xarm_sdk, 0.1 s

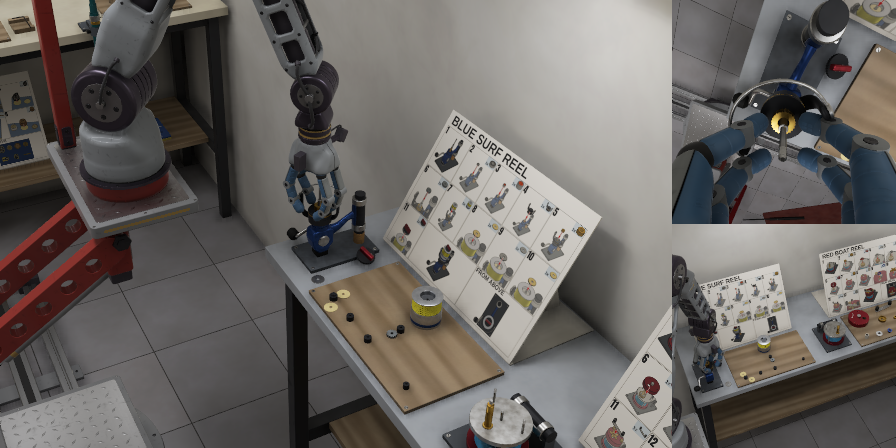R 537 -236 123, -1 0 -100, 42 -91 -1, 26, tips 19 -21 147, 18 21 146, -18 20 147, -18 -20 147. Base. Camera -119 -1538 1105, 39 72 -58, 88 -47 1
arm.set_servo_cartesian([537.3, -236.2, 123.3, -179.7, 0.2, 25.0])
arm.set_gripper_position(174)
arm.move_thumb(18.7, -20.9, 146.9)
arm.move_index(18.4, 20.9, 146.4)
arm.move_middle(-18.4, 20.4, 146.6)
arm.move_ring(-18.4, -20.1, 146.6)
base.move(0.0, 0.0, 0.0)

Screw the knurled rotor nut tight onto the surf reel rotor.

arm.set_servo_cartesian([543.0, -242.7, 123.3, -180.2, 0.0, 54.5])
arm.set_gripper_position(173)
arm.move_thumb(18.7, -20.4, 146.8)
arm.move_index(18.4, 20.9, 146.2)
arm.move_middle(-18.4, 20.7, 146.7)
arm.move_ring(-18.4, -20.7, 146.2)
